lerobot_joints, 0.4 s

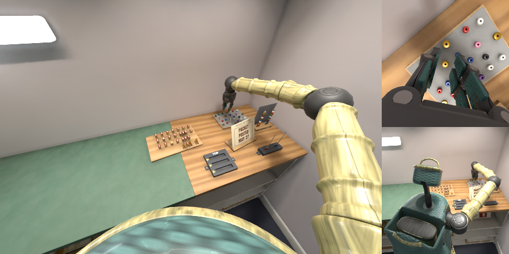R joints 100 23 65 64 95 67 -112, 1008 -157 96, 24 -9 -97, -45 -89 -3, 29. Torso joints 665. Base. Camera 133 11 669, 72 10 -68, 14 -99 0
{"j1.pos": 99.9, "j2.pos": 22.5, "j3.pos": 64.7, "j4.pos": 63.9, "j5.pos": 94.9, "j6.pos": 67.5, "j7.pos": -111.9, "grip.pos": 26, "t1.pos": 665.2, "forward.pos": 0.0, "left.pos": 0.0, "turn_left.pos": 0.0}

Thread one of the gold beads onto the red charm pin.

{"j1.pos": 97.7, "j2.pos": 22.2, "j3.pos": 64.5, "j4.pos": 60.6, "j5.pos": 90.1, "j6.pos": 59.1, "j7.pos": -127.8, "grip.pos": 26, "t1.pos": 665.2, "forward.pos": 0.0, "left.pos": 0.0, "turn_left.pos": 0.0}
